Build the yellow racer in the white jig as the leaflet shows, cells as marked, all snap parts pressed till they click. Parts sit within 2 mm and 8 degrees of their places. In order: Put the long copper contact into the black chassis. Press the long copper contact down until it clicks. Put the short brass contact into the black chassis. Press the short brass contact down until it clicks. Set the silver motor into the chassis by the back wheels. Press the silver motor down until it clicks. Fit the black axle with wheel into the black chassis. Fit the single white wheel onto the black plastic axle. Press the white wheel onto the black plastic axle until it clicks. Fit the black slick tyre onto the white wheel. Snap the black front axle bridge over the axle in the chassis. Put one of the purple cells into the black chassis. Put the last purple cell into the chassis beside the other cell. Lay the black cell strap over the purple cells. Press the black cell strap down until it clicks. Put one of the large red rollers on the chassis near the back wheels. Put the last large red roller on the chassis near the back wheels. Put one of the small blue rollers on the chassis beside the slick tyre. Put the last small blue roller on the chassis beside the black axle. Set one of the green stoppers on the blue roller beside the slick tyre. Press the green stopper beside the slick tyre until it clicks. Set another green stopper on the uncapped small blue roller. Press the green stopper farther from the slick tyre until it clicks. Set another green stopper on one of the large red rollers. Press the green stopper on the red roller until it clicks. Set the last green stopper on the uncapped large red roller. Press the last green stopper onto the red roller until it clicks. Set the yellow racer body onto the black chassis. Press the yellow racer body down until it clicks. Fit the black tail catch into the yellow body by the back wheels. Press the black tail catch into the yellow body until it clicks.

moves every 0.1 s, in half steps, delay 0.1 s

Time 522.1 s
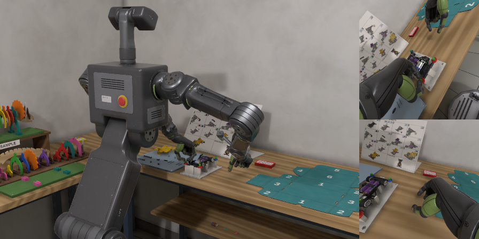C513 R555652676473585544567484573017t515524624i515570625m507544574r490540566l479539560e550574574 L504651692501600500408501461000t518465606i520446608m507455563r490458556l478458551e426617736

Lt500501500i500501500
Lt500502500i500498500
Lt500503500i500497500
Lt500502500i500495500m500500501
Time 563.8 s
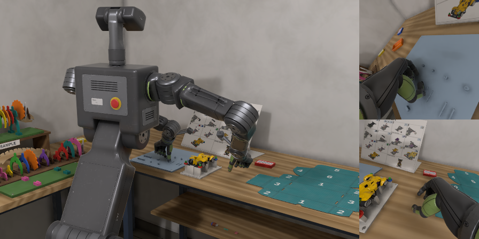C513 R555652676472585544567484572017t515524624i515570625m507544574r490540566l479539560e546573575 L479663734499600506538506408010t517470606i518435607m506457574r490460567l479461559e423594736

L493500504
L491498505
L491498505
L493498504
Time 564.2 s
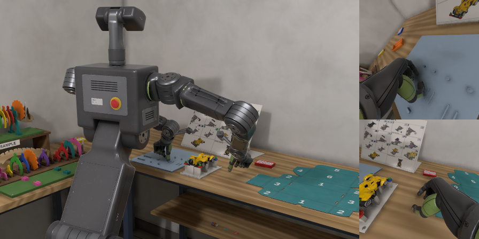C513 R555652676472585544567484572017t515524624i515570625m507544574r490540566l479539560e546573575 L478663735499600506538506408010t517471606i518435607m506457574r490460567l479461559e422593737

L493500504
L494500505
L492500506
L493498504t501501501
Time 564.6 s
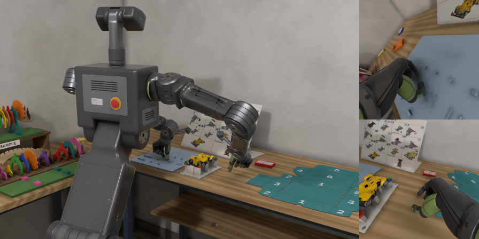C513 R555652676472585544567484572017t515524624i515570625m507544574r490540566l479539560e546573575 L477663736499600506538506408010t517471606i518435607m506457574r490460567l479461559e421593737

hold
hold
L497494499
L497488499
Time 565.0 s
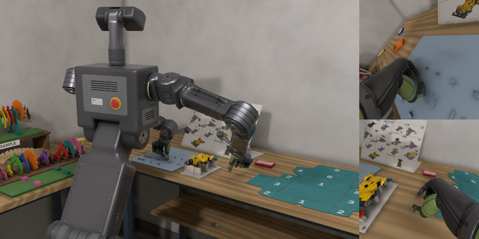C513 R555652676472585544567484572017t515524624i515570625m507544574r490540566l479539560e546573575 L477663737499600506538506408010t518471607i518435607m506457574r490460567l479461559e420593738

L498484501
L498484501t500499499
hold
hold
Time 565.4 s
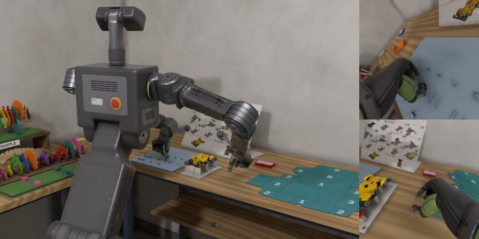C513 R555652676472585544567484572017t515524624i515570625m507544574r490540566l479539560e546573575 L477661737499600506538506408011t518471607i518435607m506457574r490460567l479461559e420592739

Lt499500500
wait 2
L503496489497508499500t499505500i499496500
L509496482492518497500
L510502481492520497500
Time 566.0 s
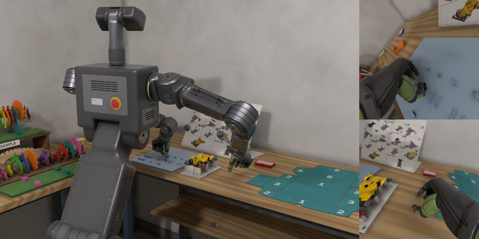C513 R555652676472585544567484572017t515524624i515570625m507544574r490540566l479539560e546573575 L477660736499600505536505407011t517472606i518434607m506457574r490460567l479461559e420592739

L507510483492518497500
L503508489495512498500
L500502496
hold
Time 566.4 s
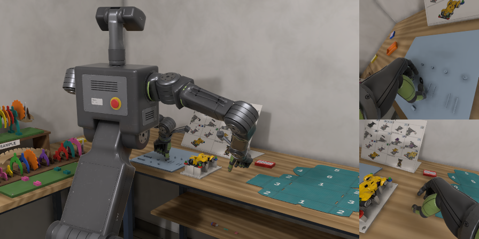C513 R555652676472585544567484572017t515524624i515570625m507544574r490540566l479539560e546573575 L479662733501600500524500403017t517475606i517431608m506457574r490460567l479461559e419592739

hold
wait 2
L496500500499502498500
L496502500499504498500
L497504499
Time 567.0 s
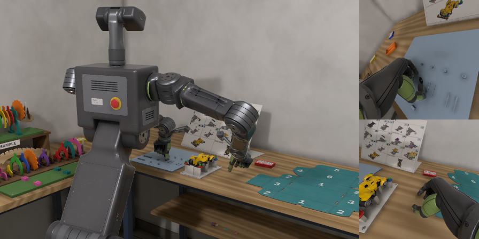C513 R555652676472585544567484572017t515524624i515570625m507544574r490540566l479539560e546573575 L479662733501600499523499403017t517475606i517431608m506457574r490460567l479461559e418592739

L497506499
L497508499
L498506501
L500504500
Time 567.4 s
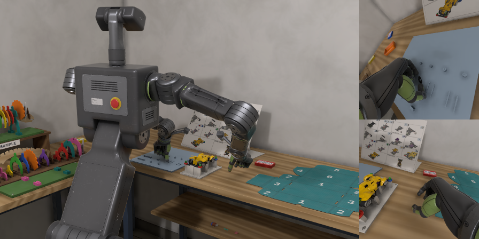C513 R555652676472585544567484572017t515524624i515570625m507544574r490540566l479539560e546573575 L479664733501600499522499402017t517475606i517431608m506457574r490460567l479461559e418593739

hold
L497500499
L497502499
hold
L497498499i500499501
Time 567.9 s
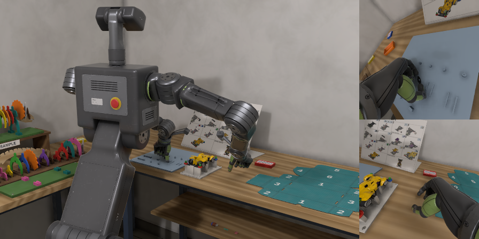C513 R555652676472585544567484572017t515524624i515570625m507544574r490540566l479539560e546573575 L479665733501600499522499402017t517476606i517431607m506457574r490460567l479461559e418593739

hold
L497498499
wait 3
Lt501495500i500504501
Li500505500
hold
Lt500498500i500505500
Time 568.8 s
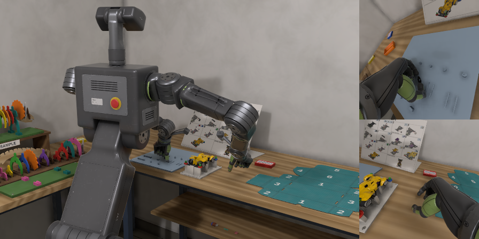C513 R555652676472585544567484572017t515524624i515570625m507544574r490540566l479539560e546573575 L479664733501600499522499402012t517472606i517434608m506457574r490460567l479461559e418593739

Lt500499500i501505500
Li500502500
Lt500500499i500501499m500500499r500500499
Lt500498498i500502498m500500497r500500497l500500497
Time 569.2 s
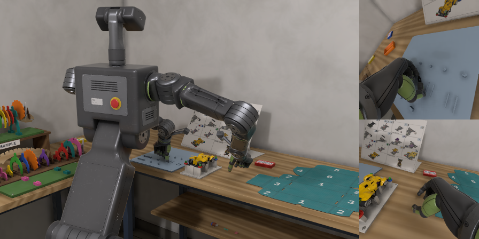C513 R555652676472585544567484572017t515524624i515570625m507544574r490540566l479539560e546573575 L479664733501600499522499402010t517471607i518437608m506457574r490460567l479461559e418593739

hold
L497500499t501496499i501505499m500500497r500500497
Lm500500497r500500497l501499498
L497502499t500497499m500500497r500500497l501499498
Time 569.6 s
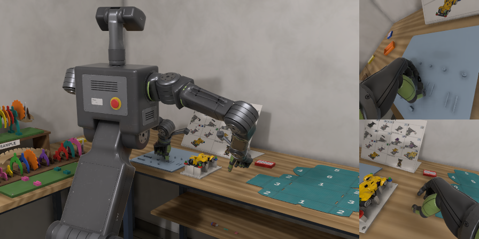C513 R555652676472585544567484572017t515524624i515570625m507544574r490540566l479539560e546573575 L479665733501600499522499402010t518471606i518436607m506457571r490460564l479461556e418593739

Lm500500497r500500497l501499498
Lm500500497r500500497l500500498
hold
Lm500499498r500499498l500499498
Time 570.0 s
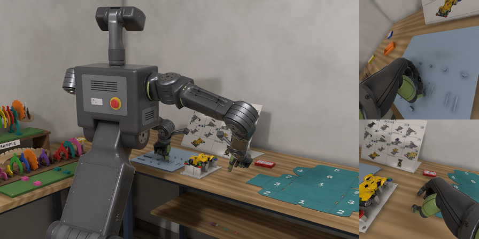C513 R555652676472585544567484572017t515524624i515570625m507544574r490540566l479539560e546573575 L479664733502600500522499402009t518471607i518437608m506457567r490460560l479460554e418593739

hold
L499498498
L499488498m500499499r499499499
L503470505
L511444521
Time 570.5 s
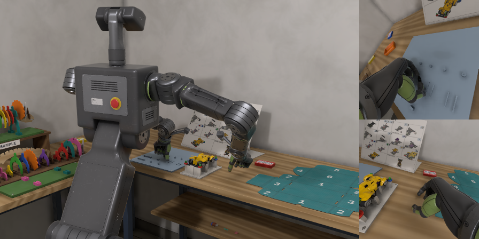C513 R555652676472585544567484572017t515524624i515570625m507544574r490540566l479539560e546573575 L479663733501600499522499402010t518471607i518437608m506455565r490459558l479458552e418593739

L524424537
L533412550e520442517
L538412555
L532424549
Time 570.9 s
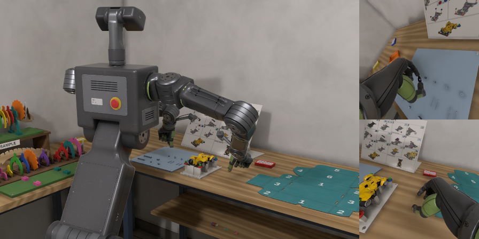C513 R555652676472585544567484572017t515524624i515570625m507544574r490540566l479539560e546573575 L486646742501600500522499402010t518471607i518437608m506455565r490458558l479458552e419584742

L519448533501500502500
L508474516
L502492504500500500500
hold
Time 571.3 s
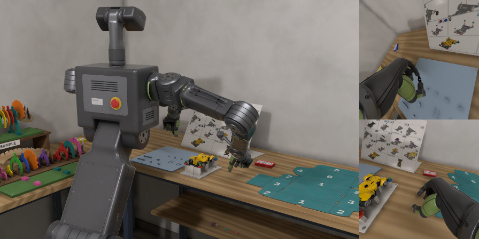C513 R555652676472585544567484572017t515524624i515570625m507544574r490540566l479539560e546573575 L490637748500600500522500402010t518471607i518437608m506455565r490458558l479458552e422577744

L496498497
hold
B499499499
B492496495
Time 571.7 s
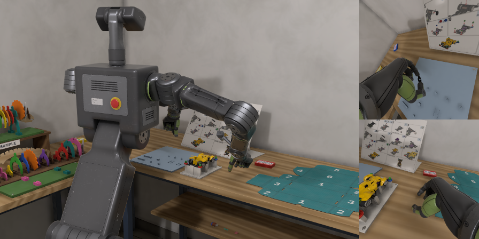C513 R555652676472585544567484572017t515524624i515570625m507544574r490540566l479539560e546573575 L490637748500600500522500402010t518471607i518437608m506455565r490458558l479458552e422577744

B480490489
B468484482
B458479476
B450475471
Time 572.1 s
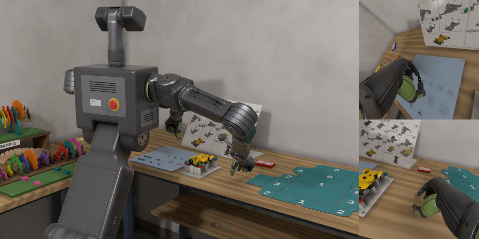C513 R557652661474586545570485570017t515524624i515570625m507544574r490540566l479539560e543573562 L494637735500600499518499402010t518471607i518437608m506455565r490458558l479458552e425577735

B446473469
B446474469
B448475471
B453477473
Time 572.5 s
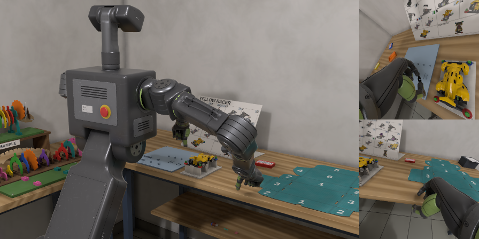C513 R558652621479585548576484563017t515524624i515570625m507544574r490540566l479539560e536573527 L503637701500600500508500400010t518471607i518437608m506455565r490458558l479458552e434577710

B462481478
B472486483
B484492491
hold
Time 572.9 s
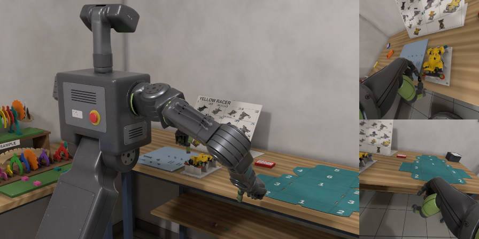C513 R556652596482585549580484558017t515524624i515570625m507544574r490540566l479539560e528573501 L506637679500600500502500400010t518471607i518437608m506455565r490458558l479458552e438577690

hold
hold
hold
hold
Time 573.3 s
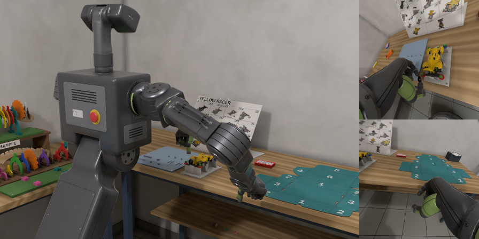C513 R556652598482586548580485558017t515524624i515570625m507544574r490540566l479539560e527573499 L506638681500600499502499400010t518471607i518437608m506455565r490458558l479458552e438577689

hold
hold
hold
hold
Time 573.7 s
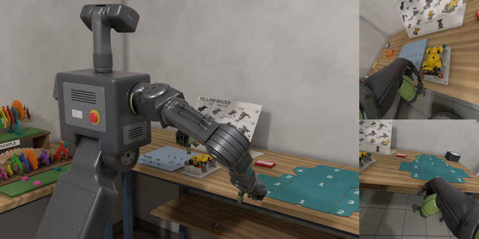C513 R556652596482585549580484558017t515524624i515570625m507544574r490540566l479539560e527573499 L506637679500600500502500400010t518471607i518437608m506455565r490458558l479458552e439577689

L498502501500492500500
L499504498500484500500
R498498496 L499506498499474498500
L499508503501466497500
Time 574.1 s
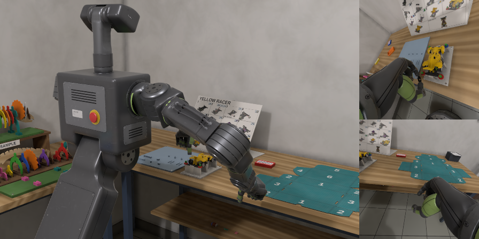C513 R556652597482585549580484558017t515524624i515570625m507544574r490540566l479539560e527573499 L506638680500600500511499401010t518471607i518437608m506455565r490458558l479458552e440578688

L500512504502460499500
L502514504500454500500
L502514504499450498500
L502516504501450497500e531512464
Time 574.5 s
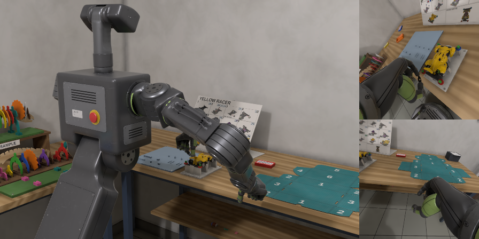C513 R557652596482585549580484558017t515524624i515570625m507544574r490540566l479539560e527573499 L508641681502600500542499409010t518471607i518437608m506455565r490458558l479458552e445582682

L502516504502450499500e531508461
L502514504500452500500e530510459
L502514504499458498500e526508464
L503514505501464497500e525502466
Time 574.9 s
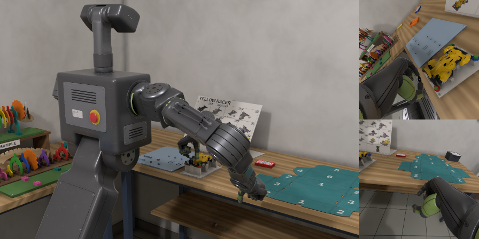C513 R557652596482585549580484558017t515524624i515570625m507544574r490540566l479539560e527573499 L509645682502600500573499431010t518471607i518437608m506455565r490458558l479458552e451585674

L504516507502474499500
L504516507500486500500
L500510504
hold
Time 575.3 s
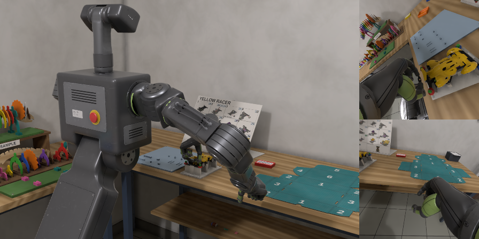C513 R557652596482585549580484558017t515524624i515570625m507544574r490540566l479539560e527573499 L510649683503600501583498444010t518471607i518437608m506455565r490458558l479458552e455585667

L497498499502500499500
Lt501497498
L497496499
hold
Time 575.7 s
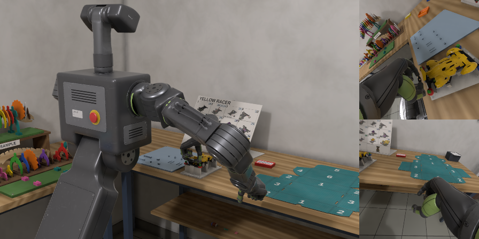C513 R556652596482585549580484558017t515524624i515570625m507544574r490540566l479539560e527573499 L510649684503600502583498445010t518471607i518437608m506455565r490458558l479458552e456585667

hold
hold
L496500502
L498502505499500498500
L500504509
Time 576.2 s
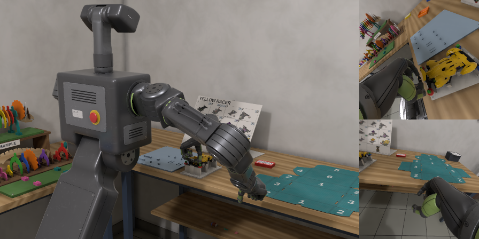C513 R557652596482585549580484558017t515524624i515570625m507544574r490540566l479539560e527573499 L510649684503600502583498444010t519471607i518437608m506455565r490458558l479458552e456585667

L502502508
L501500506
L501500506
L502500508
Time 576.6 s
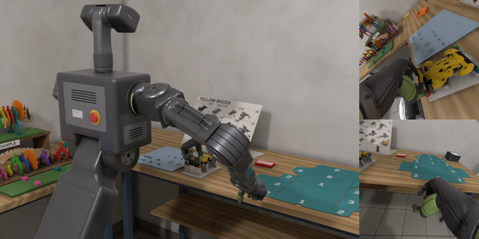C513 R557652596482585549580484558017t515524624i515570625m507544574r490540566l479539560e527573499 L511650686504600501583498444010t519471607i518437608m506455565r490458558l479458552e457585666

L504500507
L503500505
L501500506
L501502506
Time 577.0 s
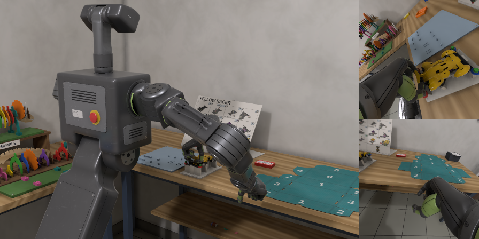C513 R557652596482585549580484558017t515524624i515570625m507544574r490540566l479539560e527573499 L512651687504600501583498444010t519471607i518437608m506455565r490458558l479458552e458584663

L499504503
L498504501
L497502499
L497502499
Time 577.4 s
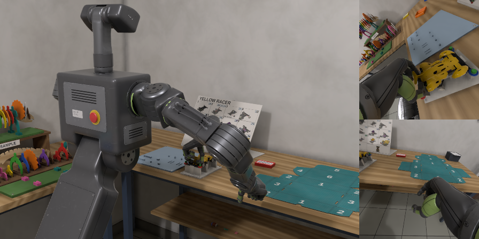C513 R557652596482585549580484558017t515524624i515570625m507544574r490540566l479539560e527573499 L513652688504600501583498444010t519471607i518437608m506455565r490458558l479458552e460584660

hold
L496500500
hold
Le504492498
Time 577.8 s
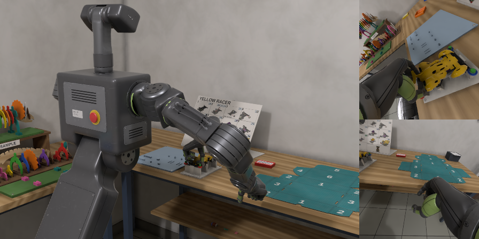C513 R557652596482585549580484558017t515524624i515570625m507544574r490540566l479539560e527573499 L513652688504600501583498444010t519471607i518437608m506455565r490458558l479458552e460584659

L497498499
Le505484497
hold
L497494499e504488498
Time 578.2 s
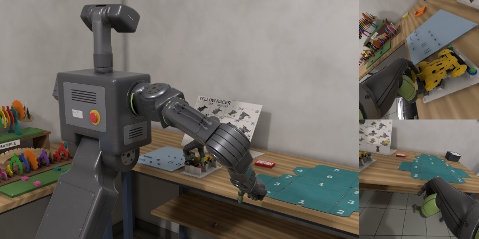C513 R557652596482585549580484558017t515524624i515570625m507544574r490540566l479539560e527573499 L513653688503600501583498444010t519471607i518437608m506455565r490458558l479458552e461582659

L497496499e504490495
L496498500e502496495
L496500500e499502494
Le501502493
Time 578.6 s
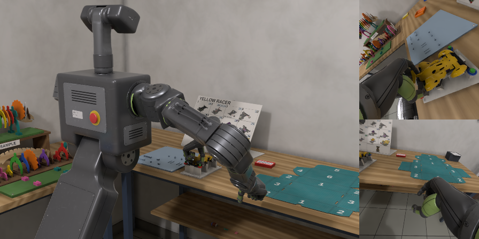C513 R556652596482585549580484558017t515524624i515570625m507544574r490540566l479539560e527573499 L513653688503600501583498444010t518471607i518437608m506455565r490458558l479458552e462580660

hold
hold
hold
L495498498
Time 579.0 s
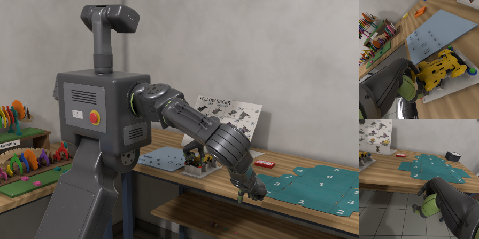C513 R557652596482585549580484558017t515524624i515570625m507544574r490540566l479539560e527573499 L513653688503600501583498444010t518471607i518437608m506455565r490458558l479458552e462581659

L493498499
L493500499
hold
L496498500
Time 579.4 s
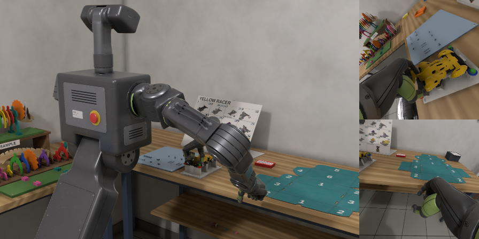C513 R557652596482585549580484558017t515524624i515570625m507544574r490540566l479539560e527573499 L513653688503600501583498444010t518471607i518437608m506455565r490458558l479458552e461580660

hold
hold
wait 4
L496496500502502499500
L495496498503502501500
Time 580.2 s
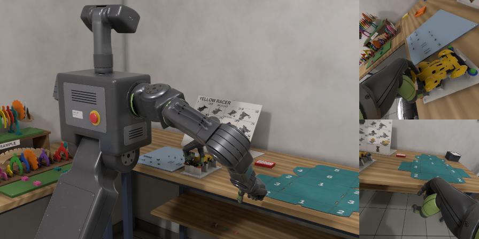C513 R557652596482585549580484558017t515524624i515570625m507544574r490540566l479539560e527573499 L513653688503600501583498444010t518471607i518437608m506455565r490458558l479458552e461581660

hold
L495498498501498502500
Lt499497499i501505497
hold
